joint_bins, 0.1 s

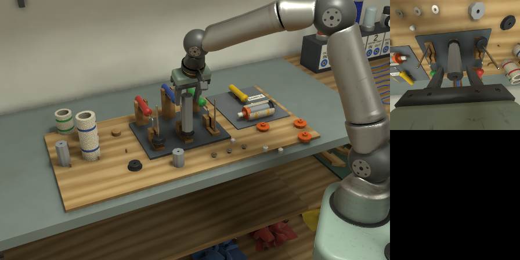R joints 27 20 25 96 -27 53 56, 593 -108 181, 25 -24 -94, 71 71 1, 55. Torso joints 467. Base. Camera 144 995 825, 30 -79 -54, -94 -35 -1

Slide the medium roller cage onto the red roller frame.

128 127 128 126 129 131 126 128 128 128 128 128
